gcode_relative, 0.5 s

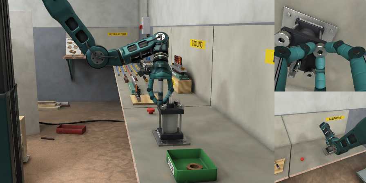R 512 -86 144, 0 0 -100, 24 97 0, 18, tips 0 -18 152, 15 9 152, -14 8 151. Base. Camera 192 -1298 433, 18 96 -20, 98 -18 -1

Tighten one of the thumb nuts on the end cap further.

G91 G1 X-0.1 Y-0.2 Z1.0 A0.0 B0.0 C0.0 S26.6
M100 (thumb) 0.0 -28.7 14.7
M100 (index) 32.5 18.8 22.4
M100 (middle) -31.1 17.5 21.9
